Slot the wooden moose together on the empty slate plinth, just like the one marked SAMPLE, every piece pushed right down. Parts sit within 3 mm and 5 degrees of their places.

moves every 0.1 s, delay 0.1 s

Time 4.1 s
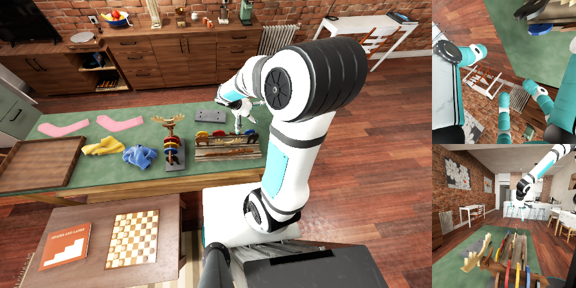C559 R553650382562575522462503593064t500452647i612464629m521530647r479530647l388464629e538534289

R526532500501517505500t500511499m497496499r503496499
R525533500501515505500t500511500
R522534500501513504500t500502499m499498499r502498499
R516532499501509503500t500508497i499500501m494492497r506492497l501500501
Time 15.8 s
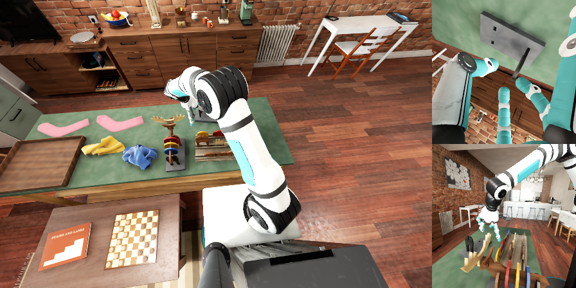C559 R477664411536585539426500567037t500473647i611464631m516521646r484522647l389464631e508558310

R504501469499518500500
R505503469499519501500
R505504470499519501500
R505505470499518501500
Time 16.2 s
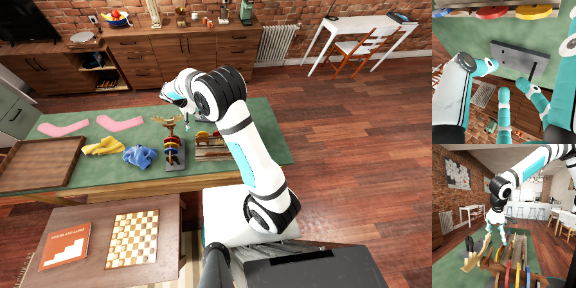C559 R478665399543585529445500583037t500473647i611464631m516521646r484522647l389464631e507556308

R504506470499518501500
R504508471499518501500
R504510472499518501500
R505512472499518501500
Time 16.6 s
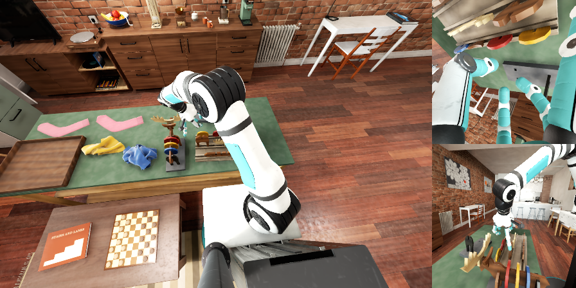C559 R480668385548586514472500596037t500473647i611464631m516521646r484522647l389464631e506556306

R505515473500516501500
R505518477500511501500
R504520482500507501500
R502517490
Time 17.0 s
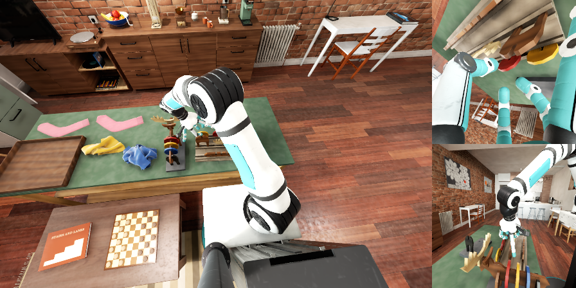C559 R481675375549587504493500600037t500473647i611464631m516521646r484522647l389464631e505556306

R501512496
hold
R501501499
R501500499500500500500
